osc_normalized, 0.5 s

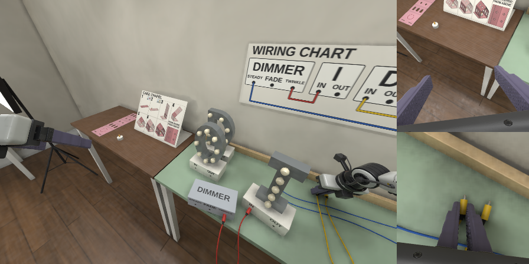R 545 -515 16, 39 -7 -92, -18 -98 0, 12. L 441 380 349, 67 6 -74, 9 -100 0, 111. Base. Head 2 34. Camera 158 3 590, 83 3 -56, 3 -100 0

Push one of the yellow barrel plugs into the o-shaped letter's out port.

[0.009, 0.077, 0.261, -0.001, 0.029, -0.026, 1.00, 0.000, 0.000, 0.000, 0.000, 0.000, 0.000, -0.73, 0.000, 0.000, 0.000, 0.000, 0.000]
